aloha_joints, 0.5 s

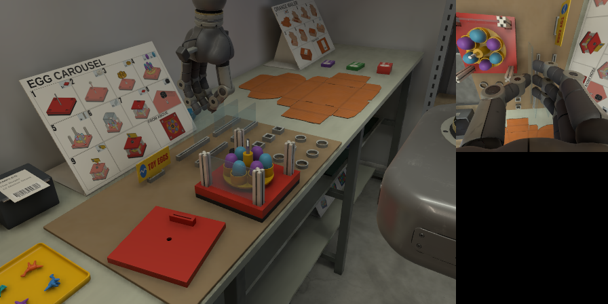R joints 36 36 30 102 -37 50 -10, 626 -127 994, 11 -1 -99, 99 2 11, 0, tips 0 -12 176, 30 8 178, 0 8 178, -30 10 178. Torso joints 820. Base. Camera 87 510 1314, 53 -70 -48, -81 -59 -4
[0.627, 0.620, 0.516, 1.772, -0.639, 0.869, -0.167, 0.00, 0.000, -0.012, 0.176, 0.030, 0.008, 0.178, 0.000, 0.008, 0.178, -0.030, 0.010, 0.178, 0.820, 0.000, 0.000, 0.000]

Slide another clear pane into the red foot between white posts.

[0.686, 0.475, 0.582, 1.970, -0.594, 0.820, -0.122, 0.00, 0.000, 0.002, 0.169, 0.030, 0.001, 0.175, 0.000, 0.000, 0.175, -0.030, 0.002, 0.175, 0.820, 0.000, 0.000, 0.000]
